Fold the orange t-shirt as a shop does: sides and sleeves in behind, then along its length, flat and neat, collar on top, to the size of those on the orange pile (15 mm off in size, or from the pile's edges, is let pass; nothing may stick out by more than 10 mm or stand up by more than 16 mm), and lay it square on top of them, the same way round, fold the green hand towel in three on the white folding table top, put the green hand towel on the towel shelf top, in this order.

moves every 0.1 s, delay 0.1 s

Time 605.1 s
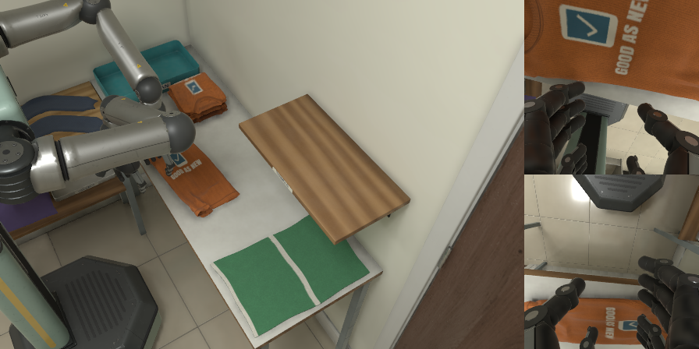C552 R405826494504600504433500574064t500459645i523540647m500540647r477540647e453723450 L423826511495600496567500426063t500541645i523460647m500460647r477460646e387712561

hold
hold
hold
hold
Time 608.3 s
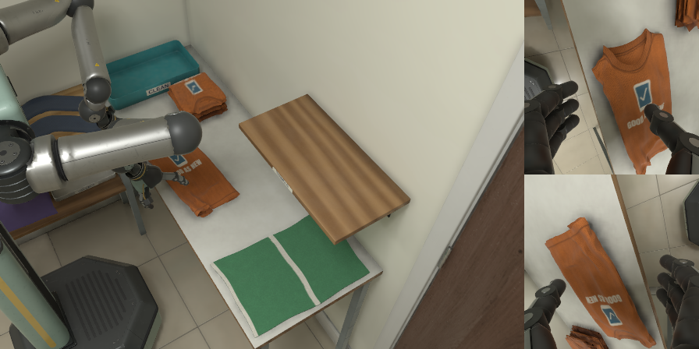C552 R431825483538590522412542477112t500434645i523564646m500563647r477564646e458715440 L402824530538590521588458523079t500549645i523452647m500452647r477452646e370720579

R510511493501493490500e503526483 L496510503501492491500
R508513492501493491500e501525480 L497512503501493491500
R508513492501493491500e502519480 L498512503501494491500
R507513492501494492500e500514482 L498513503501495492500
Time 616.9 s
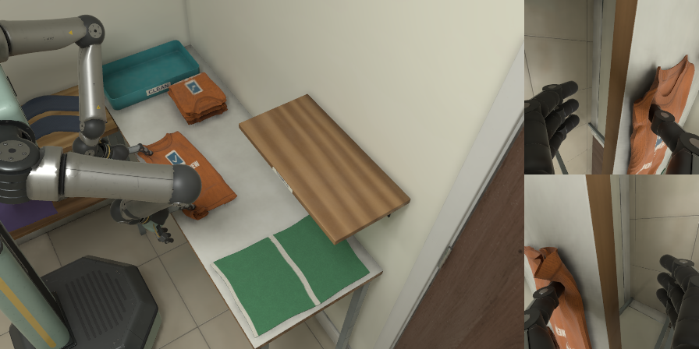C552 R437854474555577533434564460112t500433644i523564646m500563647r477564646e456741424 L399851533556576533565435539081t500551645i523452647m500452647r477452646e376739568

R492500495 L494500496
R492500495 L494501496t500494500
R492500494 L493501497t500494500
R492500494t500504501 L493501497
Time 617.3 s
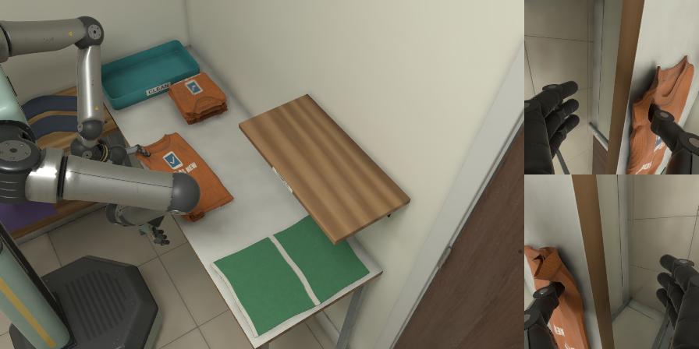C552 R434854472555577532434564460113t500433644i523564646m500563647r477564646e456744421 L397851532556576533565435539080t500550645i523452647m500452647r477452646e375740568

R492501494t500504502 L494501496
R492501494 L494500496
R492500494t500505502 L493501496
R492500494t500506502 L494501497t500494500
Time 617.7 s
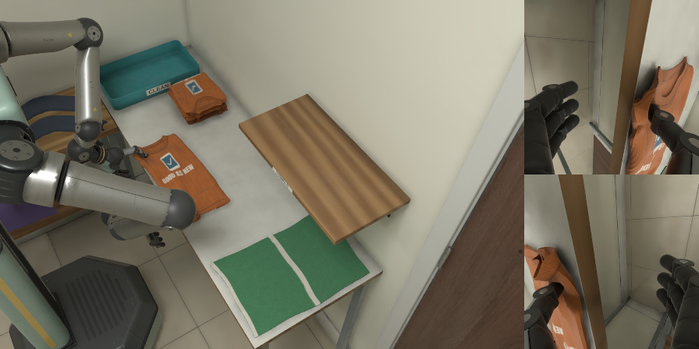C552 R431855470555577533434564460114t500432644i523564646m500563647r477564646e452752413 L395851531556576533565435539080t500550645i523452647m500452647r477452646e374741569

R493501496t500506502 L494501497
R493501496 L494501497
R493500496t500507501 L495501498
R493500496 L495501498
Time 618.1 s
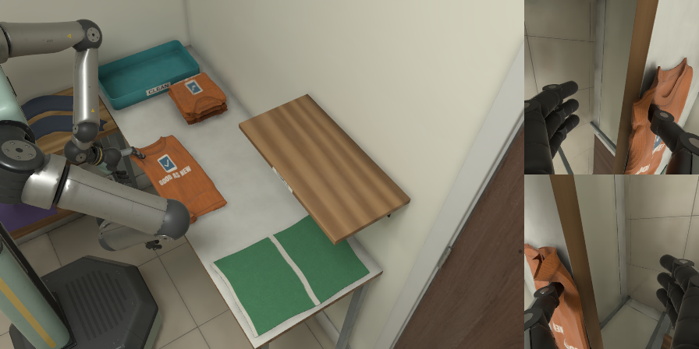C552 R428855468555577533434564460113t500432645i523564646m500563647r477564646e449757412 L393851529556576533565435539080t500550645i523452647m500452647r477452646e373743569

R493500496t500508501 L495500498
R494500497 L496500498
R495500497 L496501498
Rt500507502
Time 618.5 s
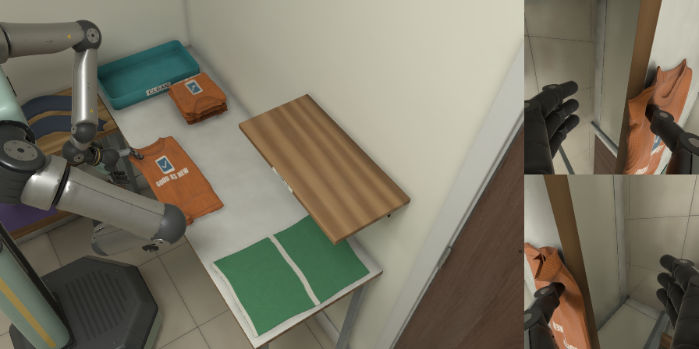C552 R426854467555577533434564460112t500434645i523564646m500563647r477564646e447761411 L392851529556576533565435539079t500549645i523452647m500452647r477452646e372744569

hold
hold
Re499502491
hold
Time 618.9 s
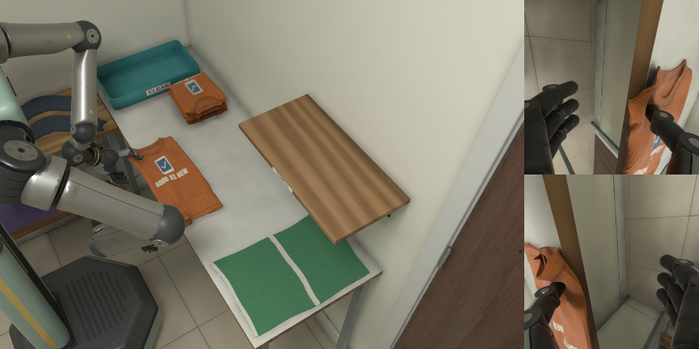C552 R426854466555576533435564460112t500434645i523564646m500563647r477564646e446762411 L392851529556576533565435539079t500549645i523452647m500452647r477452646e372744569

hold
R497500499 L498501499
R496500498 L497501499
R495500498 L496501498t500495500
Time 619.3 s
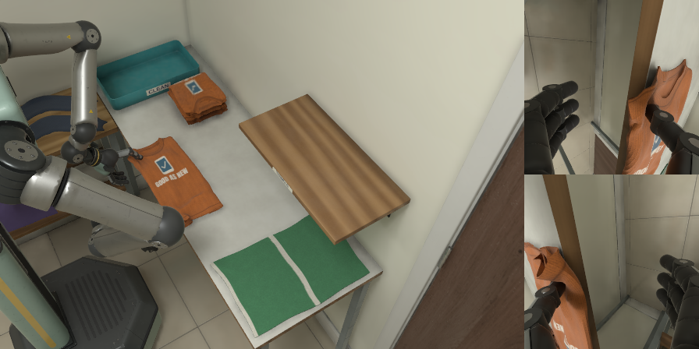C552 R426854466555576533435565460112t500434645i523564646m500563647r477564646e445763411 L392851529556576533565435539079t500549645i523452647m500452647r477452646e372744569

R495500498
R495500498 L497501498
R495500498
R496499498
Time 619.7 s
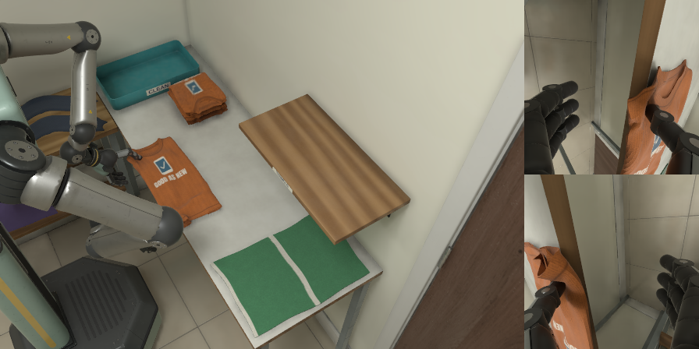C552 R424854466555576533435564460112t500434645i523564646m500563647r477564646e444764411 L391851528556576533565435539080t500550645i523452647m500452647r477452646e371745569

L498500499
R498500500t500507501
Lt500495501
Rt500506501
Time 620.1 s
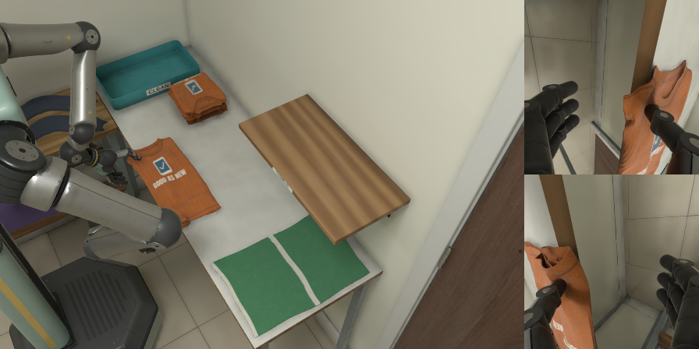C552 R424854465555577533435564460111t500435645i523564646m500563647r477564646e444765411 L390851528556576533565435539079t500549645i523452647m500452647r477452646e371745569

hold
Re500500491
Rt500503500i500497500m500499499r500497500 L500500500t500498500i500501500m500502500r500502500
R500497501t500501500i500494500m500496499r500494500 L502498501t500499500i500504500m500505500r500505500
R503493503t500499500i500494500m500496500r500494500e503496487 L504495503t500500499r500505500
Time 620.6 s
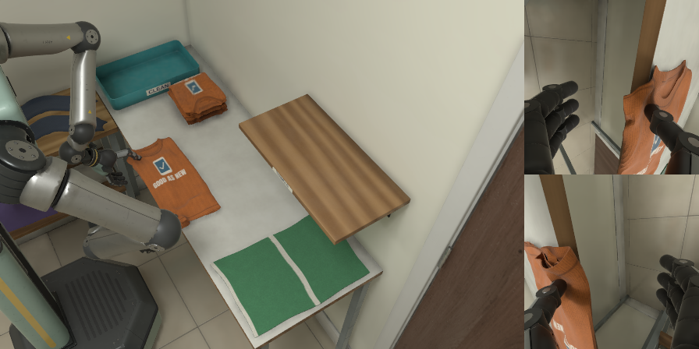C552 R424854465555576533435565460110t500435645i523563646m500563647r477563646e443765410 L390850528556576533565435539079t500549645i523452647m500453647r477452646e371745569

R503492503t500499500i500494500m500494500r500494500e502497484 L505494503i500505500m500505500r500505500
R501494501i500494500m500494500r500494500e500499487 L503495501t500501500i500505500m500505500r500505500
R500495501i500494500m500495500r500494500e500500490 L501495501i500505500m500505500r500505500
R501495501i500494500m500494500r500494500e500500490 L501495501i500505500m500505500r500505500
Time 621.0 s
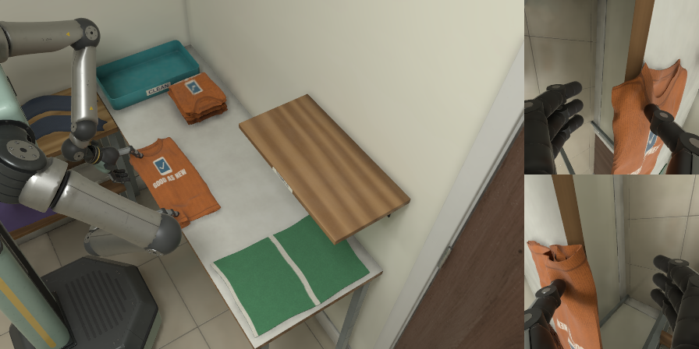C552 R425852466555577533434564460105t500435645i523557646m500557646r477556646e444764406 L392849529556576533565435539074t500549645i523457647m500458647r477458646e371743571

R501496501i500494500m500494500r500494500e499501490 L501496501i500505500m500505500r500505500
R501497501i500494500m500494500r500494500e499501490 L501497501i500505500m500505500r500505500
R501497501i500494500m500494500r500494500e498501490 L502497501i500505500m500505500r500505500
R501496501i500494500m500494500r500494500e498501491 L502497501i500505500m500505500r500505500
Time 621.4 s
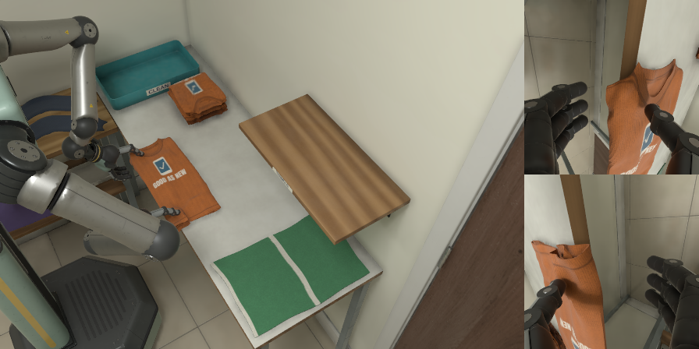C552 R426851467555577533434564460098t500434645i523549646m500550646r477548646e443765402 L393847529556576533565435540068t500550645i523463647m500464647r477464647e370742572

R501497501i500494500m500494500r500494500e498501491 L501497501i500505500m500505500r500505500
R500497501i500494500m500495500r500494500e498501491 L501497501i500505500m500505500r500505500
R500497501i500495500m500495500r500495500e498501491 L501498501i500506500m500505500r500505500
R501497501i500495500m500495500r500495500e498501491 L501498501i500506500m500505500r500505500
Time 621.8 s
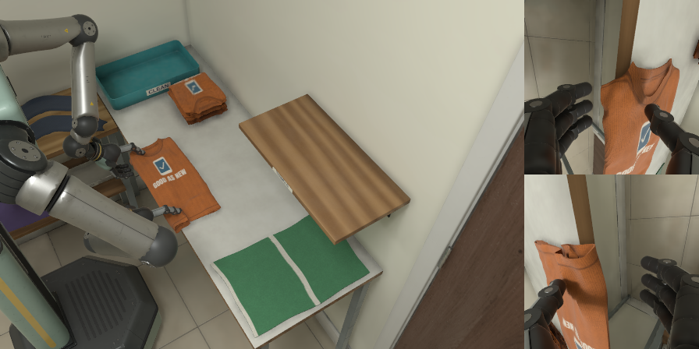C552 R427850467555577533434564460091t500434645i523542646m500543646r477541646e442765399 L394846530556576533565435539062t500550645i523469647m500470647r477470647e369741573

R501497501i500495500m500495500r500495500e498501491 L501497501i500506500m500505500r500505500
R501497500i500495500m500495500r500495500e497501491 L501497501i500506500m500505500r500505500
R501497501i500495500m500495500r500495500e497501491 L502498501i500506500m500505500r500505500
R501497501i500495500m500495500r500495500e497501492 L502498501i500506500m500505500r500505500
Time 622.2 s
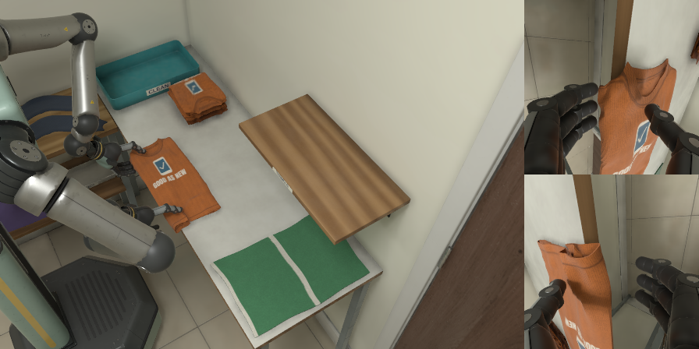C552 R428849468555577533434564460085t500434645i523536646m500537646r477535646e441766395 L395845531556576533565435540056t500550645i523476647m500476647r477476647e369740573

R500497501i500495500m500495500r500495500e497502492 L501497501i500506500m500505500r500505500
R501497501i500496500m500495500r500496500e497501492 L501497501i500506500m500505500r500505500
R501497501i500496500m500495500r500496500e497501493 L501497501i500506500m500505500r500505500
R500497501i500496500m500495500r500496500e497501493 L502497501i500506500m500505500r500505500
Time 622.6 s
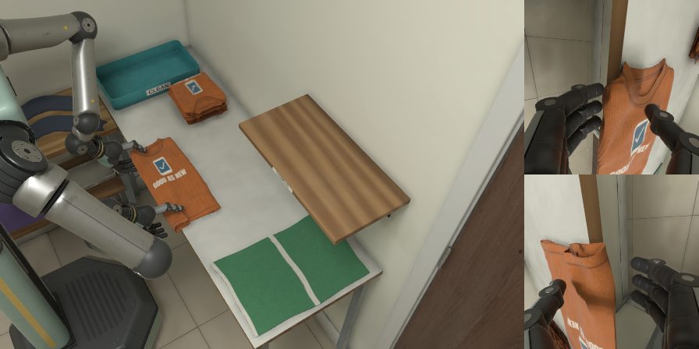C552 R429848468555577533434564460080t500434645i523530646m500532646r477530646e439767392 L396844531556576533565435540051t500550645i523483647m500482647r477482647e369739574

R501497501i500496500m500495500r500496500e497501493 Li500506500m500505500r500505500
R501497501i500496500m500495500r500496500e497501493 L500499501i500506500m500505500r500505500
R501497501i500496500m500495500r500496500 Li500506500m500505500r500505500
R501497501i500496500m500495500r500496500 Li500506500m500506500r500505500
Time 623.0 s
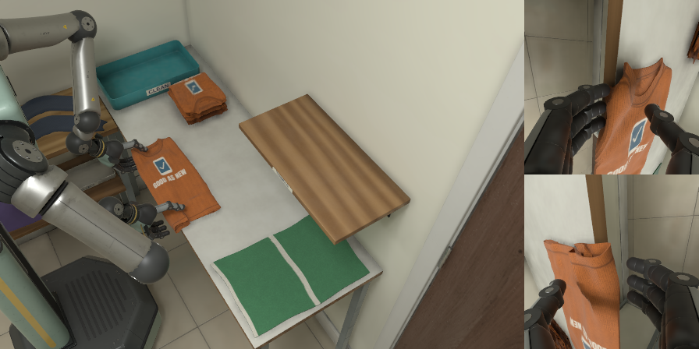C552 R430847469555577533434564460075t500434645i523526646m500526646r477526646e438767389 L397844531556576533565435540046t500550645i523489647m500487647r477487647e369739575

R501497501i500496500m500496500r500496500 Li500507499m500506500r500505500
R501497501i500496500m500496500r500496500 Li500507499m500506500r500505500
R501497501i500496500m500496500r500496500 Lm500506500r500506500
R501497501i500496500m500496500r500496500 L500499500m500506500r500506500
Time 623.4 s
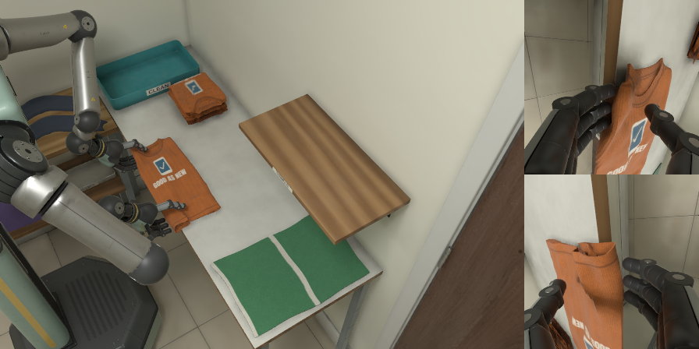C552 R431846470555577533434564460069t500434645i523521646m500521646r477521646e438767389 L396844532556576533565435540039t500550645i523497647m500493647r477493647e369739574

R501498501i500496500m500496500r500496500 Lt500498500i500501499m500503499r500504499
R501498501i500496500m500496500r500496500 Lt500494500i500503499m500503498
R501497501i500496500m500496500r500496500 Lt500497500i500501500m500503499r500503499
R500497501i500496500m500495500r500496500 Lt500495500
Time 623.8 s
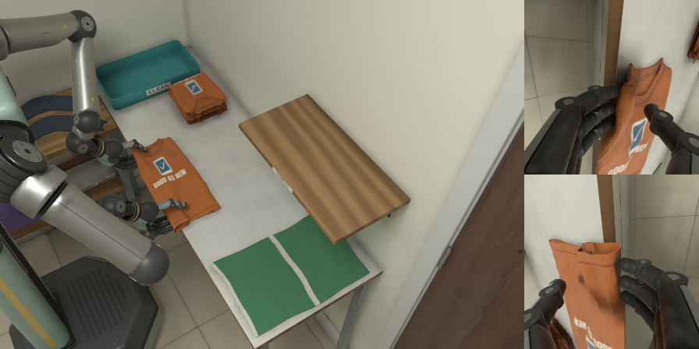C552 R432845470555577533434564460064t500434645i523516646m500516646r477516646e438766388 L396844531556576533565435540033t500548645i523499646m500498647r477498647e368739575

Ri500496500m500495500r500496500 Lt500495500i500501500r500502500
R499499500i500496500m500495500r500496500 Lt500495500
Ri500496500m500495500r500496500 Lt500495500
R499499500i500496500m500495500r500496500 Lt500495500
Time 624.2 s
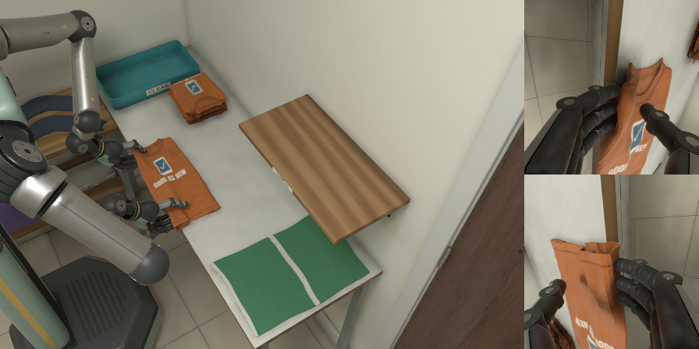C552 R432845470555577533434564460059t500434645i523512646m500511646r477512646e439766388 L396844531556576533565435540028t500544645i523499647m500499647r477499646e368739575

Ri500496500m500495500r500496500 Lt500495500
Ri500496500m500495500r500495500 Lt500495500
Ri500496500m500495500r500495500 Lt500495500
Ri500496500m500495500r500495500 Lt500495500
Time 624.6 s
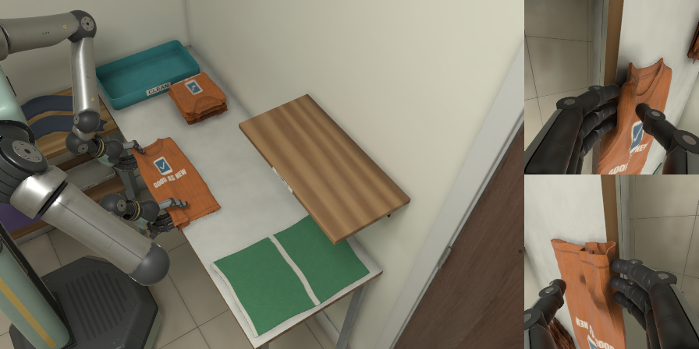C552 R432845470555577533434564460053t500434645i523507646m500505647r477507647e439766388 L396844531556576533565436540022t500538645i523500647m500499647r477500646e368739575

Ri500495500r500495500 Lt500495500
Ri500495500r500496500 Lt500495500
Rt500513501i500500499m500498499r500499500 Lt500495500
Rt500518501i500499499m500496498r500497498 Lt500495500
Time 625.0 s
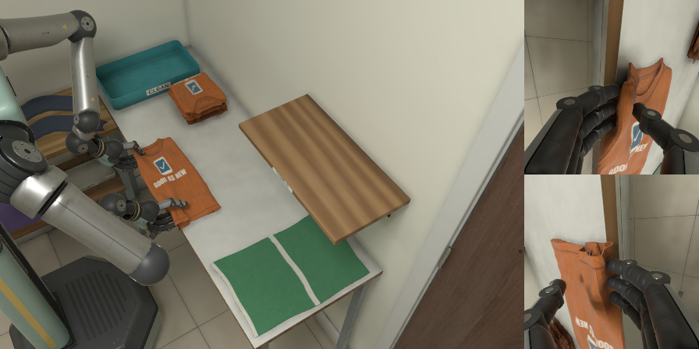C552 R432845470555577533434564460050t500434645i523502647m500501647r477502647e439766388 L396844531556576533565436540016t500533645i523500647m500499647r477500646e368739575

Rt500511500i500498501m500499500r500498500 Lt500494500
Rt500508499i500498501 Lt500494500
Rt500507499 Lt500494500
Rt500507500 Lt500494500
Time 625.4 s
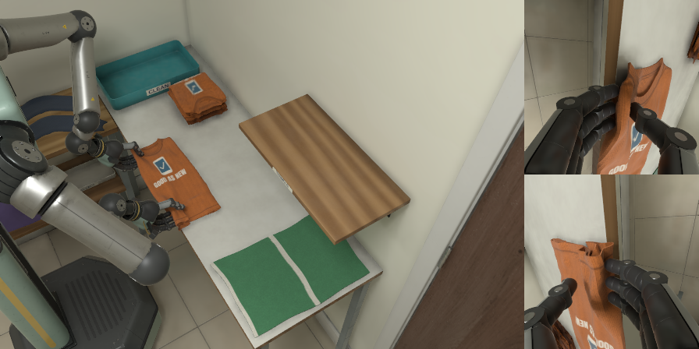C552 R432845470555577533434564460034t500449645i523501647m500500647r477501647e439766388 L396844531556576533565436540011t500527645i523499647m500499647r477500646e368739575

Rt500506500 Lt500494500
Rt500505500 Lt500494499
Rt500505500 Lt500493499
Rt500505500
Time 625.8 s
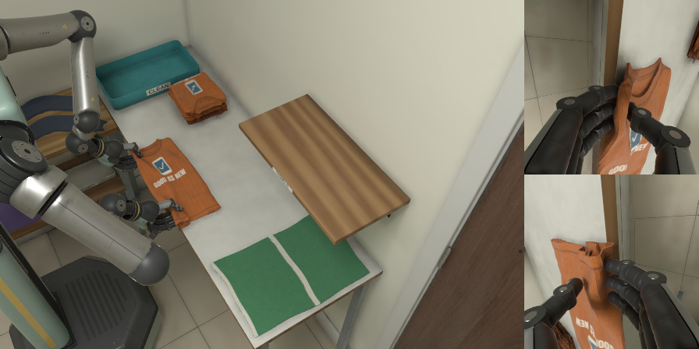C552 R432845470555577533434564460027t500456645i523501647m500500647r477500647e439766388 L396844531556576533565435539006t500522645i523499647m500499647r477500646e368739575

Rt500505500 Lt500494500
Rt500505500 Lt500499500
Rt500505500 Lt500493498i500503499m500504499r500503499
Rt500505500 Lt500488495i500506497m500507497r500506498
Rt500505500 Lt500485494i500507496m500509496r500507497
Rt500505500
